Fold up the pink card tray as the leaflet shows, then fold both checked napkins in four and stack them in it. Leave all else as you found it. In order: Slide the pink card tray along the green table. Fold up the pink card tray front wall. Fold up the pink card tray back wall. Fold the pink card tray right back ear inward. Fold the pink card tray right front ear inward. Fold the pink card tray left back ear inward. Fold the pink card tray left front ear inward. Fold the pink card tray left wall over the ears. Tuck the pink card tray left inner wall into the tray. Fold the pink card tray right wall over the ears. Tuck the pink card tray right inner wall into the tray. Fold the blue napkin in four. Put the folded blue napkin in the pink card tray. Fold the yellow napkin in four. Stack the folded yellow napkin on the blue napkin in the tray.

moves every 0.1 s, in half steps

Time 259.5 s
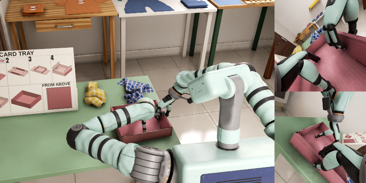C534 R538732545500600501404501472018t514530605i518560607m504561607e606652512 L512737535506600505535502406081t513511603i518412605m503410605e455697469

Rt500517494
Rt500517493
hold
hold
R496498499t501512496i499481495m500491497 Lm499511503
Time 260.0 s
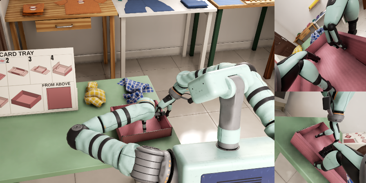C534 R538732545500600500404501472016t513531604i518560607m504560607e606652512 L512737535506600505535502406081t513511603i518412605m503410605e455697470

R496496499t503525488i498473490m500487495
Rt505535479i498467485m500484493
R498494500t505537478i500470487m500487495
Ri501472488
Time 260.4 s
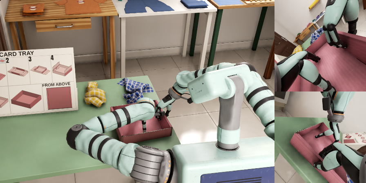C534 R538732545500600500404500472014t513530605i517555606m503556605e606652512 L512736535506600505535502406081t513511603i518412605m503410605e455697469

Lm499510503
Rt504536479m501489496
hold
hold
Lm499510502
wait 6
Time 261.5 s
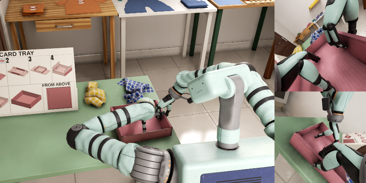C534 R537732545500600500404500472013t514530605i518555606m504556605e606651512 L512737536506600505535502406081t513511603i518412605m503411605e455697469

Lm499509503
Rt504537478
Rt503532483i498476491m500492497
Rt501525488i499481493m500495498
R500500498t500521491i498484495m500496499
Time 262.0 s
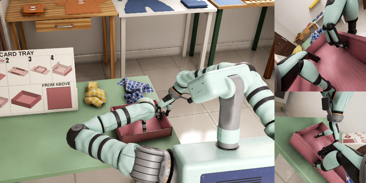C534 R537732545500600500404500472014t514529605i520555607m504556605e606651512 L512737535506600505535502406081t513511603i518412605m503410605e455697469

R500502498t499518493i497486496m500498499
R500504498t500516494i498488497m500499500
R498508498t500515495i498489497
R498512500t500514495
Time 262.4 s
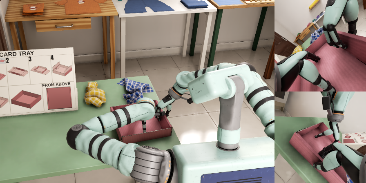C534 R537732545500600500404500472015t513528605i518555607m504556605e606652512 L512737535506600505535502406081t513511603i518412605m503410605e455697469

R498514500t500513496i499490497m500499500
R498516500 Lm499510502
R498518500t500513496i500491498
Rt500513496 Lm499511502
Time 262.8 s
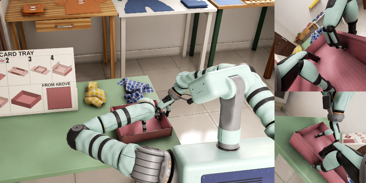C534 R537733545500600501404500472016t513527605i518555606m504556605e605653512 L512737535506600505535502406081t513511603i518412605m504410605e455697469

Rt500512497i500490498m500498499
hold
Rt500512497
Ri499491498
Rt502520493i499487496m500497499
Rt503532486i498479492m500493498
Rt505540478i498473487m500489496
Rm500490496 Lm498511503
Ri500473487m500489495
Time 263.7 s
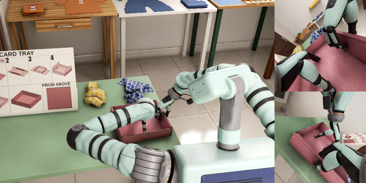C534 R537733545499600500404500472014t513527605i518553606m504554605e605653512 L512737535506600505535502406081t513511603i518412605m504410605e455697470

R502512502 Lm498512503
hold
R504510501
R504508501
hold
R504508501
hold
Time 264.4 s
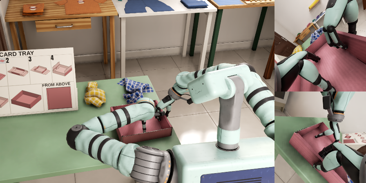C534 R537733545499600500404500472014t513527605i518553606m503555605e606653512 L512737535506600505535502406081t513511603i518412605m504410605e455697470

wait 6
R502506502t503523491i499484494m500494498
R500506500t500502500i500498500m500499500
R498506500t500499500i500501500m500501500
R496508501t500499500i500501500m500502500
R496510501t500499499i500502500m500503500 Lm499512503
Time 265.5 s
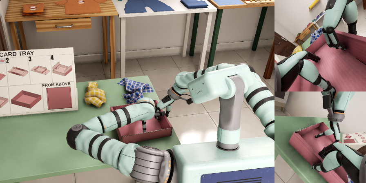C534 R537733545500600500404500472018t513524606i518555606m503555605e605653512 L512737535506600505535502406081t513511603i518412605m503410605e455697470

R498510498t500499499i500502500m500503500
Rt500496499i500504499m500506500
Rt500497499m500507501
Rt500498499i500501499m500504501
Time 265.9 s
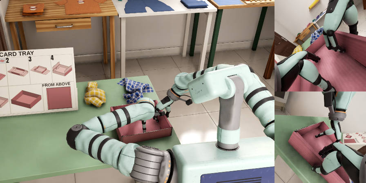C534 R536734544500600500404500472029t513520605i518560606m503562605e604653512 L512736535506600505535502406081t513511603i518412605m504411605e455697469

Rt500501499i500499499m501500500
Rt500502500i500498499m500497500
Ri499497499m500496499
Ri500501500m500497500
Rt500504500m500500499 Lm498511502
Rt501512497i500493499m500496499
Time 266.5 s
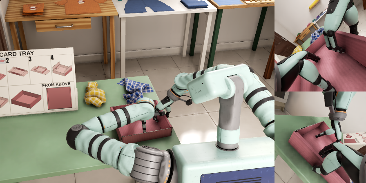C534 R536735544500600500404500472028t513520605i518561605m503561605e604653512 L512736535506600505535502406081t513511603i518412605m504410605e455697469

Rt503525491i499483496m500491497
Rt504534484i499476492m500486496
Ri499480493m500490497
Rt504532484i500480492m501490497
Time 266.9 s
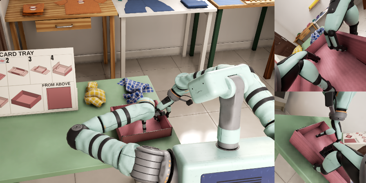C534 R537735544500600500404500472017t513526604i517555604m503556604e605653512 L512737536506600505535502406081t513511603i518412605m503411605e455697469

hold
Lm499511503
hold
R500498498
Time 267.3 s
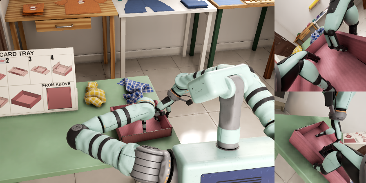C534 R536735545500600500404500472017t514526604i520554604m504556604e605653512 L512737536506600505535502406081t513511603i518412605m503411605e455697469

hold
R500498498 Lm500510503
R502496498 L501516496
hold
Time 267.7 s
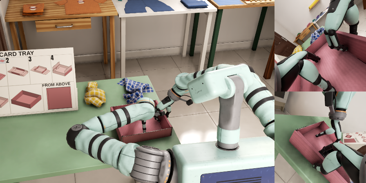C534 R537735545500600500404500472016t514526604i520554604m504556604e605653512 L512737535506600505535502406081t513511603i518412605m503411605e455697469

R502494500
hold
R502492500
Lm499510502
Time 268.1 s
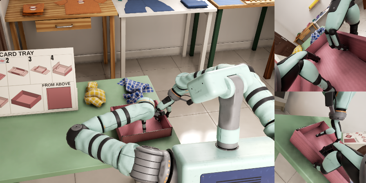C534 R537735545500600500404500472014t514528603i520554604m504555604e605653513 L512736535506600504535502406081t513511603i518412605m504411605e455697470

hold
hold
Lm499509502
hold
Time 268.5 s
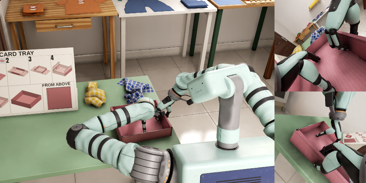C534 R537735545500600500404500472013t514529603i520554604m504555604e605653512 L512736536506600504535502406081t513511603i518412605m504411605e455697470

hold
hold
Lm499509503
hold
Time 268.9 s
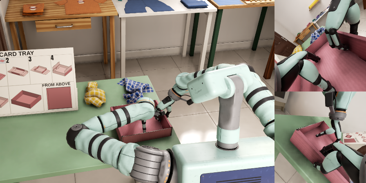C534 R537735545500600500404500472012t514529603i520553604m504554604e605653512 L512736535506600504535502406081t513511603i518412605m503411605e455697470

Rt503531484i497478491m500489496
Lm499509503
hold
hold
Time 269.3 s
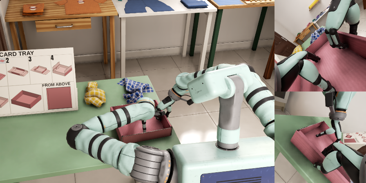C534 R537735545500600500404500472008t512530603i514550604m504551604e605653513 L512736535506600504535502406081t513511603i518412605m503410605e455697470

hold
Rt505529484i502482492m500492497
hold
hold
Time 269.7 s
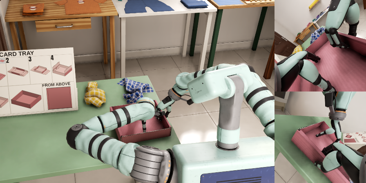C534 R537734545500600500404500472003t514533603i519549604m504550604e605653513 L512736535506600504536502407081t513511603i518412605m502410605e455697470

R500494498 Lm501509502
hold
Rt502529484m500491496
hold
R500496498 L501514496m501508502
R500498498
R500502498 L504514497
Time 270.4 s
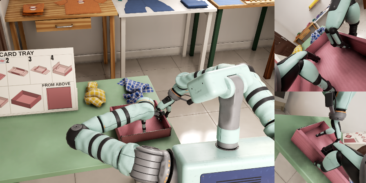C534 R537734545500600501404500472003t515533603i520548604m505549604e605653512 L511736535506600504536502407081t513511603i518412605m503411605e455697469

R499504496
R499506496
R500510498 Lm502508503
R500512498
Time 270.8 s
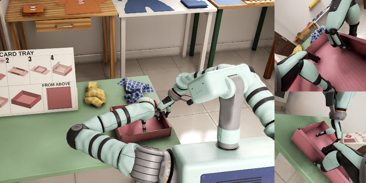C534 R537735545500600501404500472003t515533603i520548604m505549603e605653513 L512736535506600504536502407081t513511603i518412605m503410605e455697470

R497514496 L502516498
R497518496
R498520498
R498522498t503530483i497483492m499493497
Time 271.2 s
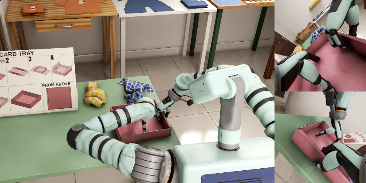C534 R537735545500600501404500472003t515532603i520548604m505548603e605654513 L512736535506600504536502407081t513511603i518412605m503410605e455697470

Lm502509502
hold
hold
hold
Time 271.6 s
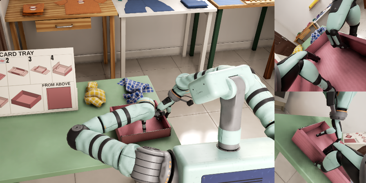C534 R537735545500600501404500472003t513532603i515548604m503548603e605654513 L511736535506600504536502407081t513511603i518412605m503410605e455697470

hold
R498510500 L502490500
R498500500 L502464502
R498496500 L498442502m500503500
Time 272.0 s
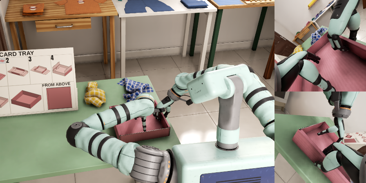C534 R536735545500600500404500471003t513533603i515549604m503549603e605654513 L511732536507600501536499407081t513511603i518412605m505418607e455695470

R501492496 L500434498m499495499
R505486493 L504434497m499493498
R505484493i502481490m501492496 L499436496
R500490488 L480446487496506503500m499497499
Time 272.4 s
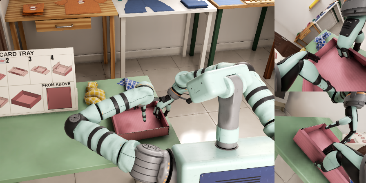C534 R536732545500600500404500472003t514533603i516549604m504549604e605651512 L510718535508600501535498406081t513510603i518412605m504411605e454686471

R495498480500502500500 L460458473495512507500
R487500465 L451462468495512507500
R483498450500502500500 L453464466495512507500
R479496438500502500500 L457476464497510505500
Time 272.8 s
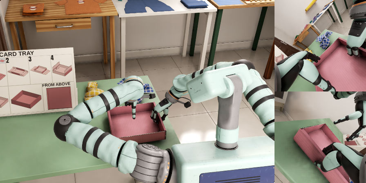C534 R533732536500600501404501473003t514533603i517549604m504549603e604648510 L499710528503600497526496404081t513510603i518412605m503411605e448679461

R477498433498502500500 L460488461498508502500
R474500431498502500500 L460492461500506500500
R472498431500502500500e466482472 L461492463500506500500
R477496437500502500500e468480470 L461492463500506500500
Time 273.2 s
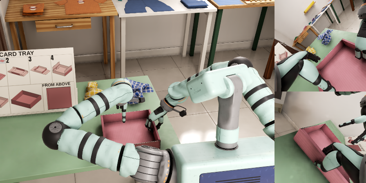C534 R526732521501600501403501475003t514533603i517549604m504549603e599642504 L490709520502600497521496402081t513510603i518412605m503411605e443673446

R482498446500502500500e477488479 L460492461500506500500
R489498461500502500500 L462490461498506500500
R495498477498502500500 L465492463498506500500
R499498490 L479494479500504500500
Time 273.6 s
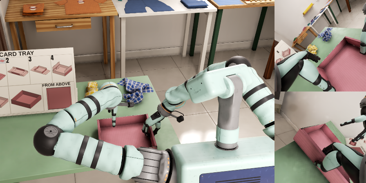C534 R523732514501600500403501477003t514533603i517549604m504549603e595639501 L481708512502600497516496401081t513510603i518412605m503411605e442663429

L495496493
hold
hold
hold
hold
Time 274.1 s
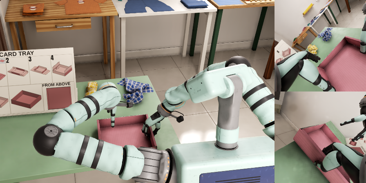C534 R523732514501600500403501477003t514533603i517549604m504549603e595639501 L481708512502600497516496401081t513510603i518412605m503411605e443661427

R503496495
R505496495 L504498497
hold
hold
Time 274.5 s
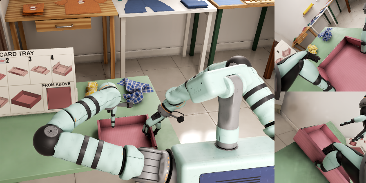C534 R524732513501600500403501477003t514533603i517549604m504549603e596639501 L481708512502600497516496401081t513510603i518412605m503411605e443661427

hold
B502505500
B506514500
B510526500
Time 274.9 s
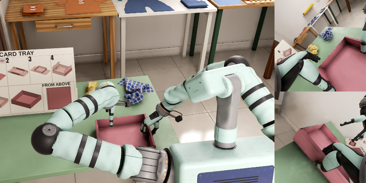C534 R520732514500600500403500477003t514533603i517549604m504549604e593639501 L478707513502600497516496401081t513510603i518412605m503411605e440661428

B514537500
B518545499
R496498499 B520551499
B522556500
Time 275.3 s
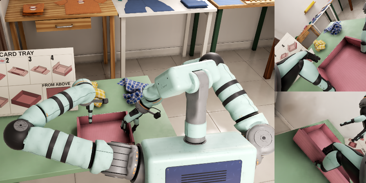C534 R497732519501600500403501477003t514533603i517549604m504549604e572639505 L455708518502600496516496401081t513510603i518412605m503411605e420661433

Rt503528484m500491496 B522557500
B522555499
B521552499
B518546500
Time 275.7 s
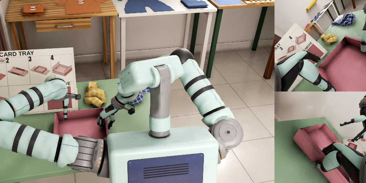C534 R472732525501600500403501477003t514533603i517549604m504549604e547639511 L429708523503600497516496401081t513510603i518412605m503411605e394661439

B514537500
B510527500
B506516500
hold
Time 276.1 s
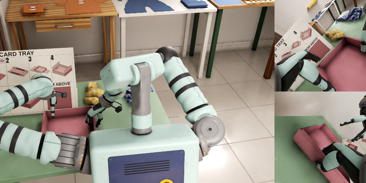C534 R461732527501600500403501477003t514533603i517549604m504549604e534639514 L418708525503600497516496401081t513510603i518412605m503411605e380661441

hold
hold
hold
hold
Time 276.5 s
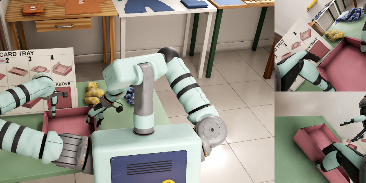C534 R462732527501600500403500477003t514533603i517549604m504549604e534639514 L419708525502600497516496401081t513510603i518412605m503411605e380661441

hold
hold
hold
hold
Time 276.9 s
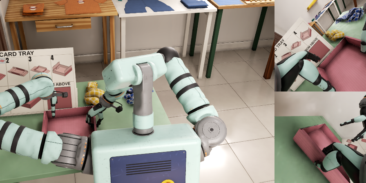C534 R462732527501600500403500477003t514533603i517549604m504549604e534639514 L419708525502600497516496401081t513510603i518412605m503411605e380661441

hold
hold
Re503508508
Re508512513
R497498494
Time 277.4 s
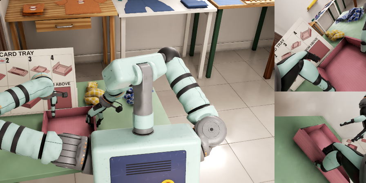C534 R462732527501600500403501477003t514533603i517549604m504549604e535640515 L419708525502600497516496401081t513510603i518412605m503411605e380661441

R488500488
R481500482
R481502480
R483504482
